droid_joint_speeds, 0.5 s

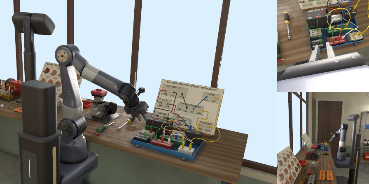R joints 82 0 109 44 62 -105, 245 -306 175, 65 -14 -75, 1 -98 19, 25. Torso joints 364. Base. Camera -975 -823 674, 88 40 -26, 43 -90 7

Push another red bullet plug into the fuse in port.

[-1.17, -0.37, 0.14, -1.21, 0.15, 1.06, 0.78, 0.000, 0.000, 0.000, 0.000]
